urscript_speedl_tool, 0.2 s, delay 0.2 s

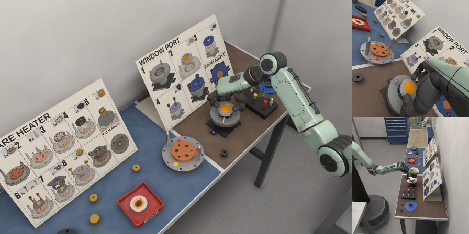R 182 927 832, 0 100 0, -96 0 26, 29, tips 22 23 132, 22 89 133, 8 54 76, -13 52 67. Camera 1899, 0 76 65, 100 0 0

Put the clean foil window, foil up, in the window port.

speedl(in_tool([-0.007, 0.016, 0.047, 0.00, 0.00, 0.00]), a=5)
rq_move(225)
set_thumb([0.000, 0.000, 0.000])
set_index([0.000, 0.000, 0.000])
set_middle([0.000, 0.000, 0.000])
set_ring([0.000, 0.000, 0.000])
